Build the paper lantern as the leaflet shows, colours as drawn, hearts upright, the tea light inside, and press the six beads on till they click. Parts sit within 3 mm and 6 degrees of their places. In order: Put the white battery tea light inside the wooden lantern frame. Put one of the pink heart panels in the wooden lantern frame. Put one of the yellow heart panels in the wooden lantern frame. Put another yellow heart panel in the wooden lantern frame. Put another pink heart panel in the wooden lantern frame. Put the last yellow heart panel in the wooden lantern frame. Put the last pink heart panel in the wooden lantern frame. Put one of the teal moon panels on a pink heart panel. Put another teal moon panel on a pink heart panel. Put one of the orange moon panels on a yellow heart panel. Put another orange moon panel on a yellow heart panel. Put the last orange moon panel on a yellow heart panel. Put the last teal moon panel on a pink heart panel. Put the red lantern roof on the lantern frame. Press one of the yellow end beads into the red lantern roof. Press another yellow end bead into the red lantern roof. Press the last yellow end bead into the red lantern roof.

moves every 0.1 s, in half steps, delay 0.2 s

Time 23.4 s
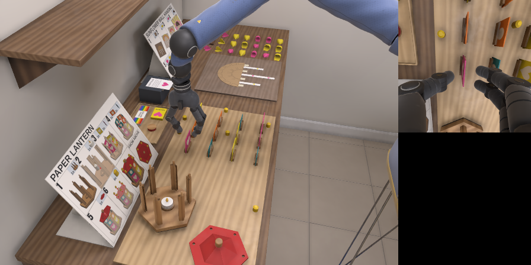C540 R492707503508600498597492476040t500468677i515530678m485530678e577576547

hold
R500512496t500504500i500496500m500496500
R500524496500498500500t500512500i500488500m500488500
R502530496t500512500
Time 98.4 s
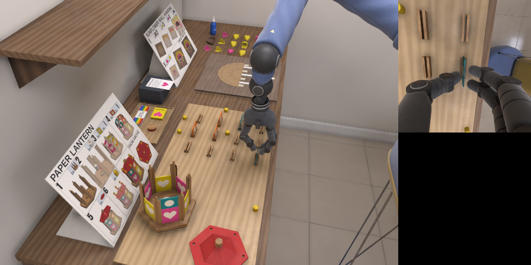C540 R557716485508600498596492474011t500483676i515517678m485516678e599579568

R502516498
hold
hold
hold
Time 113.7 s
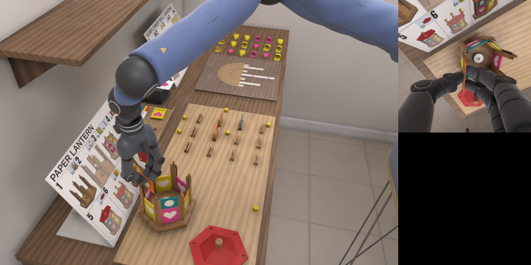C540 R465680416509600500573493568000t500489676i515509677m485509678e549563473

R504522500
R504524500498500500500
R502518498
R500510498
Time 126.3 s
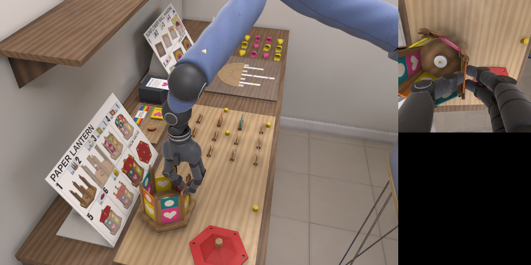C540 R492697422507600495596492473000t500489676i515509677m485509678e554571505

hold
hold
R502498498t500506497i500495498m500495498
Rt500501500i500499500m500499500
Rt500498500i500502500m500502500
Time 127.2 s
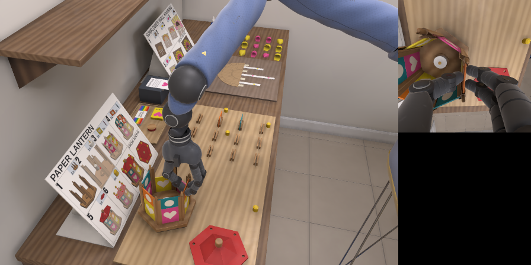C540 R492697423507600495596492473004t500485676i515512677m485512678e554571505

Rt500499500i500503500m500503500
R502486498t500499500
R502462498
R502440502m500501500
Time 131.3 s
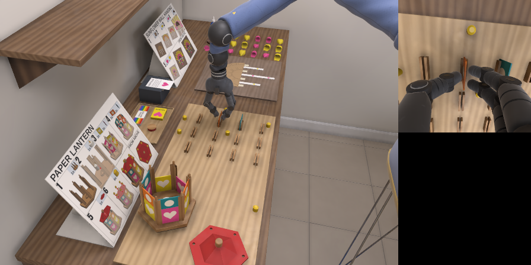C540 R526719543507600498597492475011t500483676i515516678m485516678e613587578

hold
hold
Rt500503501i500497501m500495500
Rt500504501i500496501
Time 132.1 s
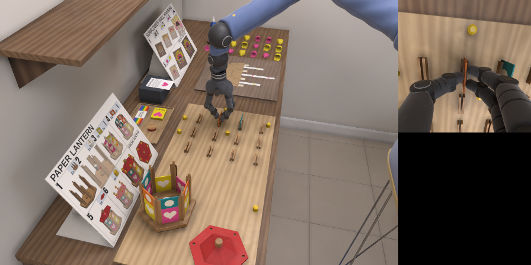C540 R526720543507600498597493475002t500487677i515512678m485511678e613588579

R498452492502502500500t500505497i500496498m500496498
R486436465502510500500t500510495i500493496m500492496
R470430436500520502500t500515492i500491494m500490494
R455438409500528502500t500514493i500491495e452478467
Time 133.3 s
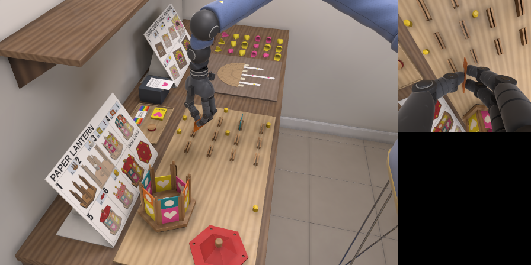C540 R501691495501600495571496430000t500490676i515510678m485509678e587574556

R441454389496536502500e440494433
R443456391498534502500e442498431
R445456389496534504500e447472419
R443456387496534504500e451468415
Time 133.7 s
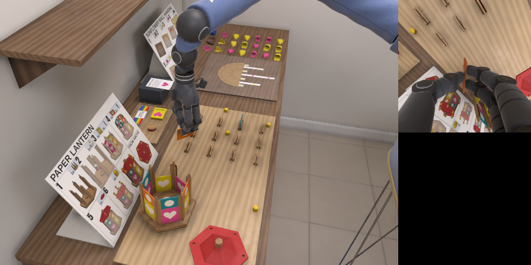C540 R488681471499600494550495414000t500490676i515510678m485509678e574570540

R446458393496532502500e451486419
R454480407496528502500e454510433
R466502428498522502500
R482524461498512502500
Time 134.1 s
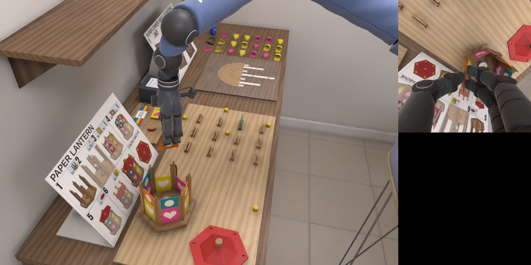C540 R476674448495600492529493404000t500490676i515510678m485509678e564565522

R495532486498504502500
R502524498
hold
hold
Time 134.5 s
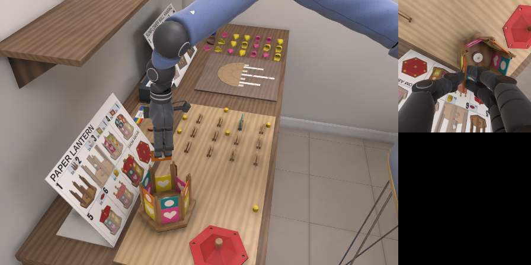C540 R474680443495599491523493403000t500490676i515510678m485509678e561570519

hold
hold
R500510498500498502500
R500524498502496502500
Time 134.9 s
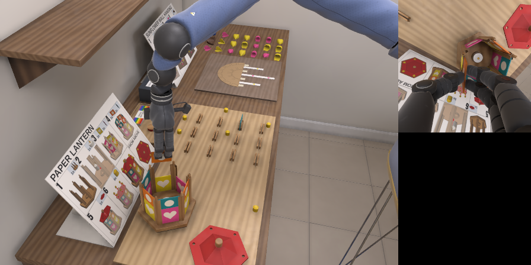C540 R474680443494599491523493403000t500490676i515510678m485509678e561570519

R502526498
R502516496
R504510498
R506506498
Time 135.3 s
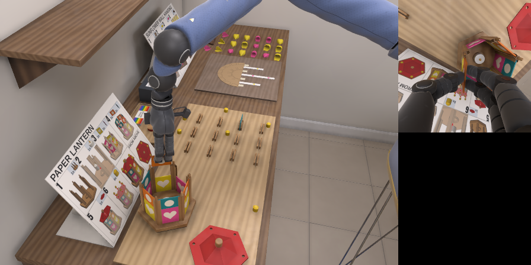C540 R474685443494599492525494403000t500490676i515510678m485509678e560573519

R504506498500500498500
R500512498500500496500
R496524496502500492500
R496532496504500492500e478518467
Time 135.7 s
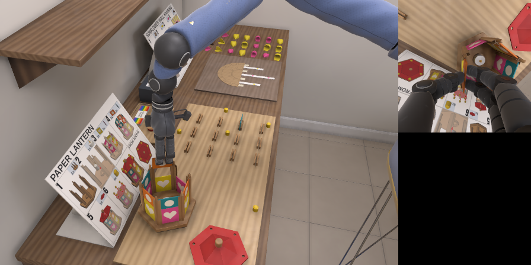C540 R474688443495600492525493403000t500490676i515510678m485509678e559574519

R496536496502500494500e480522473
R500530496e487522487
R502522498
R502514498502500500500
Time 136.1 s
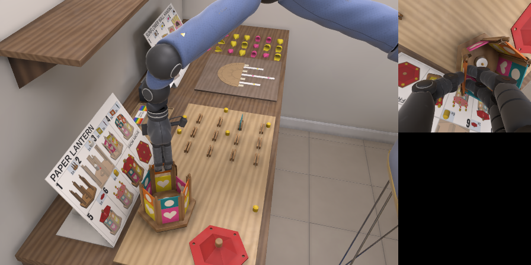C540 R473695443500600493525493403000t500490676i515510678m485509678e556578514

R502506498t500513494m500488494
hold
hold
Rt500510496i500492497m500491497
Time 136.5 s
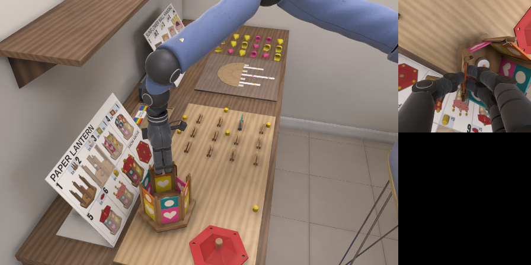C540 R473697443500600493525494403000t500489677i515511678m485510678e555579514

Rt500503499i500497499m500497499
Rt500499500i500501500m500501500
Rt500498500i500502500m500502500
Rt500497500i500503500m500503500
Rt500496500i500504500m500504500
Rt500495500i500505500m500505500
Ri500503500
hold
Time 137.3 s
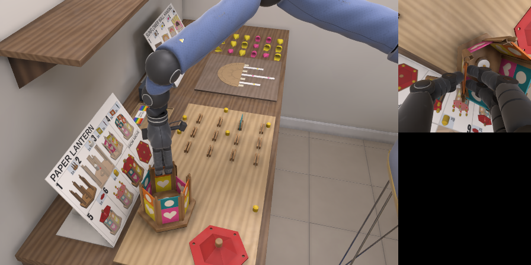C540 R473697443500600493525494403006t500485677i515514678m485513678e555579514

hold
R502494498
R502474498
R502450498
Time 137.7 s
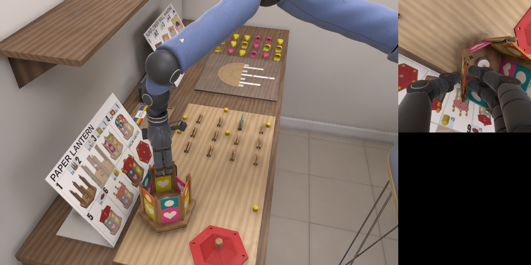C540 R473697443500600493525494403012t500482677i515516678m485516679e555579514

R506430504500498500500
R515424515500494500500
R537446542500486500500
R560478571502476500500e546474565
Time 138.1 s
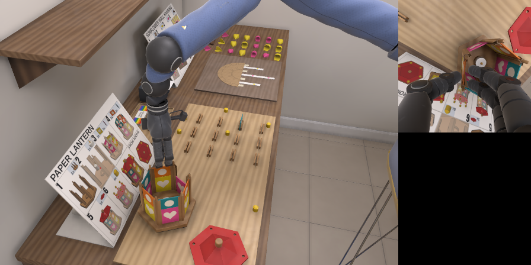C540 R474684445500600493526493404012t500482677i515516678m485517679e559571516

R576506592502470498500e555484581
R582516599500468498500e559492587
R584520599500466498500
R586522599502466498500
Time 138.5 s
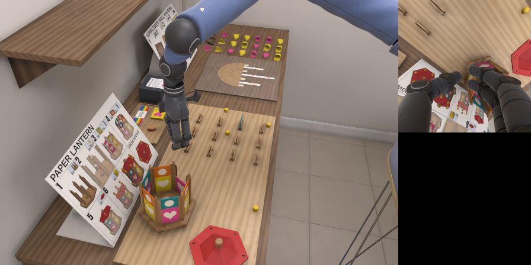C540 R489684463501600494546494411012t500482677i515516678m485517679e571567534

R584522597502466498500
R584522597502466498500e573502576
R584520597500468498500e574500570
R584520599500468498500e578504570
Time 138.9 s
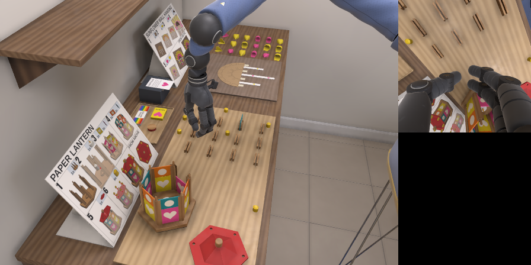C540 R507689486503600495567495426012t500482677i515516678m485517679e587567552

R582520599502466498500e578508566
R582522597502466498500e580510561
R582522597500468498500e584512559
R584520599500468498500
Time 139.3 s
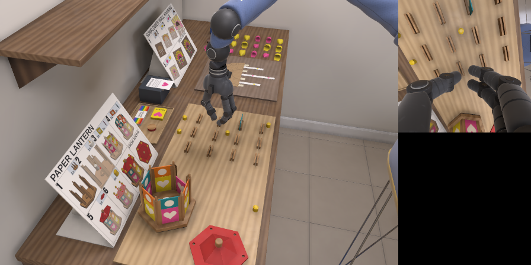C540 R525694508504600496583494445012t500482677i515516678m485517679e605567568

R584522597502466498500
R577528590502468498500
R560542573502476498500e563552544
R543554550502484498500e536562532
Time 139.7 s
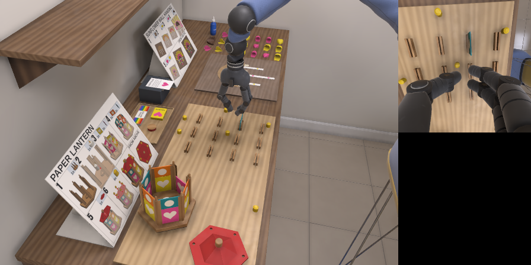C540 R542700530506600497594494467012t500482677i515516678m485517679e625571580

R523556525502490498500e513544517
R506546506e494524504
R500526498
hold
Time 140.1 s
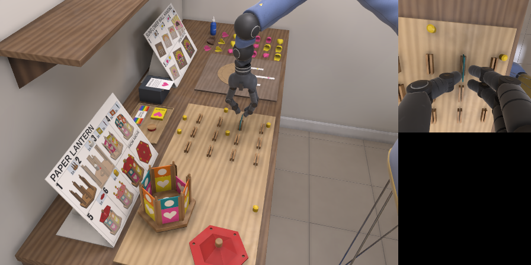C540 R548712537507600498597493475012t500482677i515516678m485517679e629581585

hold
hold
R502496498
R502504498
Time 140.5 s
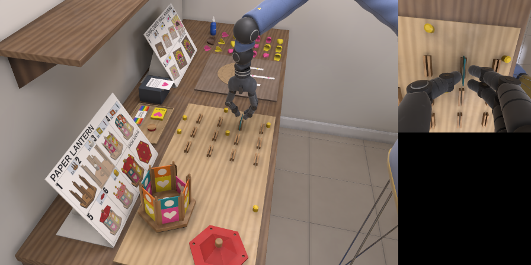C540 R548713537507600499597493475012t500482677i515516678m485517679e629581585

R502518498
R502526498
R502528498e498542508
R502522498e503546510
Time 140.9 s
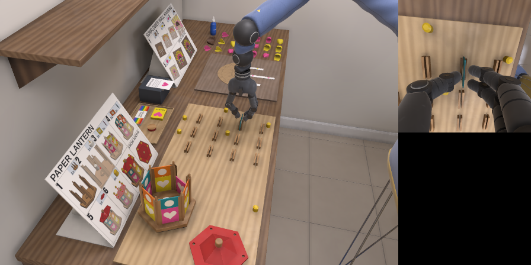C540 R548717537507600499596493475012t500482677i515516678m485517679e628583585

R502510498
hold
hold
hold
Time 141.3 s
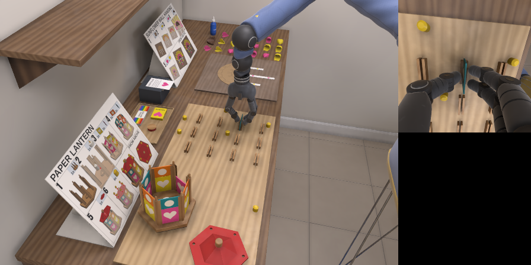C540 R548720537507600498597493475012t500482677i515516678m485517679e628588586

Rt500506500i500494500m500494500
hold
Ri500494500m500494500
Rt500506500i500494500m500494500
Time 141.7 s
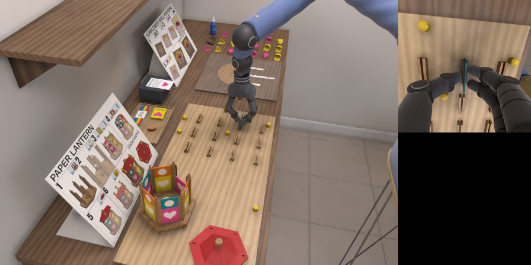C540 R548720537507600499597493475004t500486677i515513679m485513679e628588586

R502486498t500504499i500497499m500497499
R502466498t500508496i500494497m500494497
R497444488498498500500t500513493i500490495m500490495
R486426473498494500500i500490495m500490495
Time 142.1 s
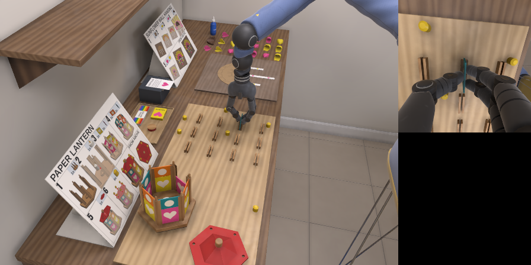C540 R548717538507600499597493475000t500489677i515510679m485510679e629587586

R471424450500486500500t500513494i500489495m500489495e467460478
R453438423500478498500e432458462
R442450403500472498500e413462451
R440460397498470498500e408468443
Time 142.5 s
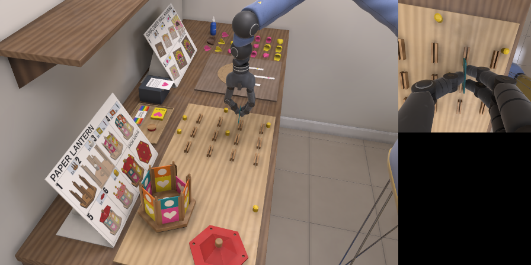C540 R542702527507600498599493485000t500489676i515509678m485510678e622579581

R440462397498470500500e412472441
R442462399498470500500e416474439
R440460395498470500500e416474433
R438460395498470500500e418476429
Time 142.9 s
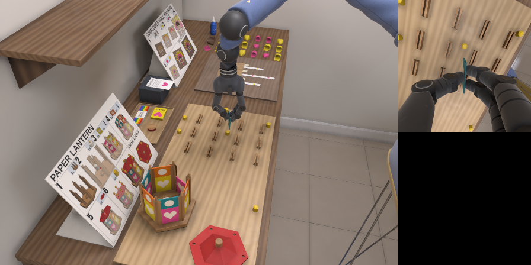C540 R529695505508600499599492507000t500489676i515509678m485510678e603571568

R440462395498470500500e421476425
R440462397498470500500e427476422
R440462397496470500500e429480418
R438460395496470500500e433480416
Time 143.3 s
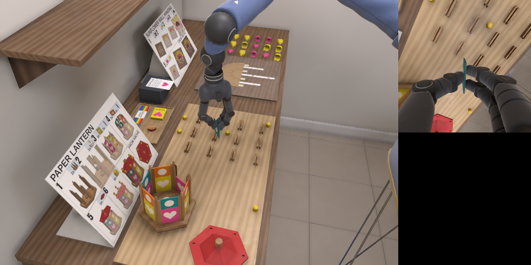C540 R515687483509600500595492530000t500489676i515509678m485510678e585565550

R438460395498470500500e435480410
R440462397498470500500e438482405
R440462395498470500500e444482403
R440464397498472502500e448484401
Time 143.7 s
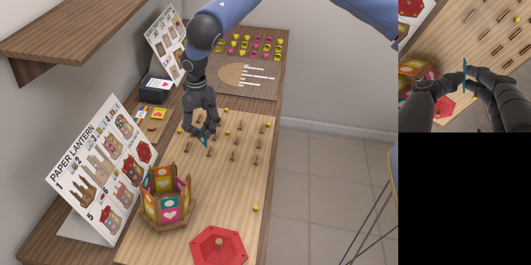C540 R502679460510600500586492551000t500489676i515509678m485510678e571559530

R446478407498474502500e456480402
R458500426498478500500e467478412
R475520453498486500500e476494441
R491532481
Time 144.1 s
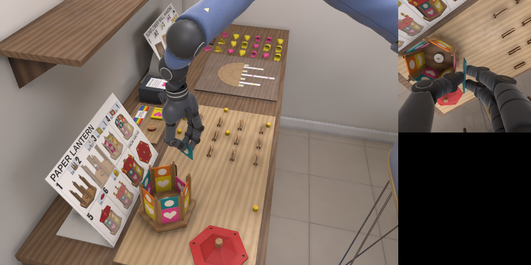C540 R490675441510600501574492567000t500489676i515509678m485510678e562554508

R500528496
R502514500
hold
hold
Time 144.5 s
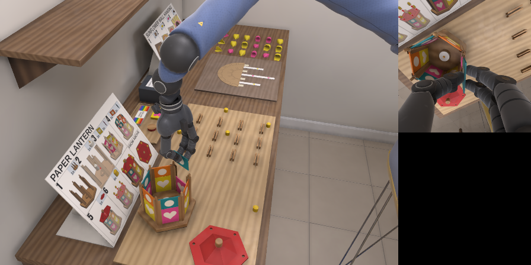C540 R488680438510600501572493569000t500489676i515509678m485510678e560556505

hold
R500508498
R500520498500502502500
R500522498
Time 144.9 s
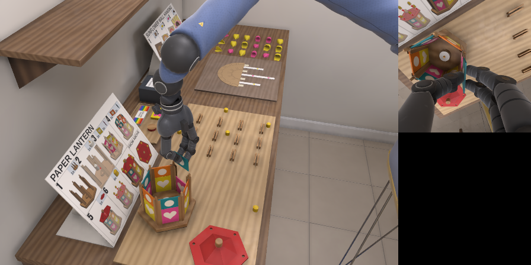C540 R488681438509600500572493569000t500489676i515509678m485510678e560557505

R502516498
R502510498
R500506500
R500506498502500502500
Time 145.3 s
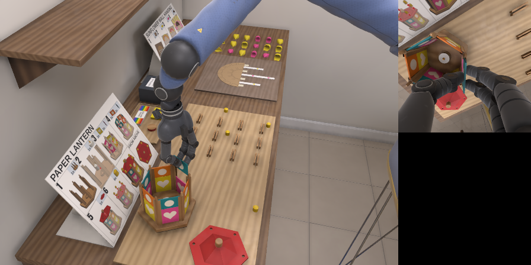C540 R488685438509600500573493568000t500489676i515509678m485510678e559559506

R504512496504500504500
R506524494506500506500
R506532494506500506500
R504536494504500506500
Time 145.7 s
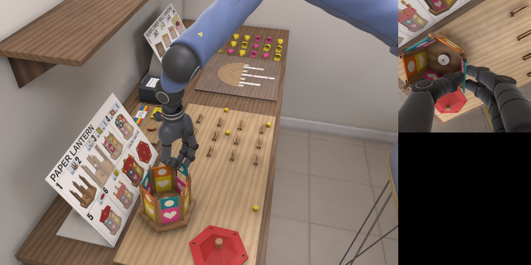C540 R488689438506600503573493568000t500489676i515509678m485510678e558561505

R502532496502500504500
R502522496
R502514496
hold
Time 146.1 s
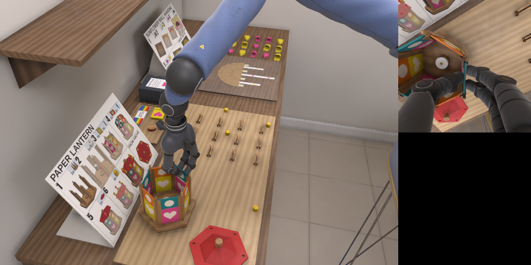C540 R489696438504600505573494568000t500490676i515510678m485510678e556564504

hold
R502498498
hold
Rt500510496i500492497m500492497
Rt500503499i500497499m500497499
Rt500499500i500501500m500501500
Rt500498500i500502500m500502500
Rt500497500i500503500m500503500
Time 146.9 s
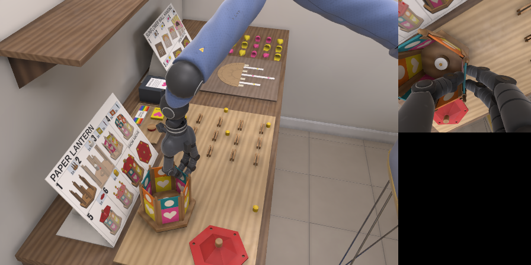C540 R489697438504600505573494568001t500488677i515511678m485511678e556565504

Rt500496500i500504500m500504500
Rt500495500i500505500m500505500
hold
Ri500502500m500502500
hold
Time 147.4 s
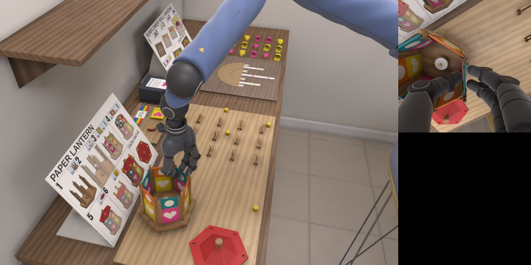C540 R489697438504600505573494568011t500483677i515516678m485516678e556565504

R502494498
R502474498
R502448498
R502422496e516454491
R504410492
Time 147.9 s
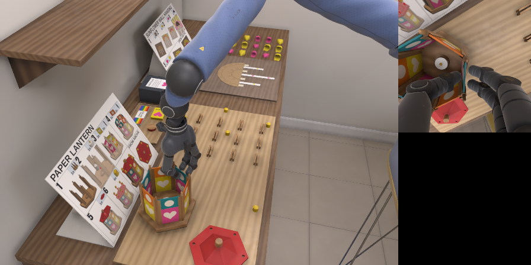C540 R489694438504600505573494568012t500482677i515516678m485517678e557562505

R514430473
R527468450502500498500
R539512422
R550542401502498498500
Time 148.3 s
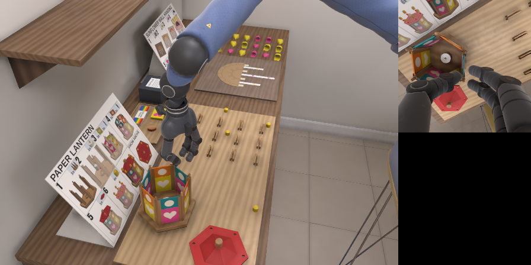C540 R491678434504600505573494568012t500482677i515516678m485517678e560553502

R556556395
R558558394500498498500
R560558394500498498500
R556560399500498498500e466546430
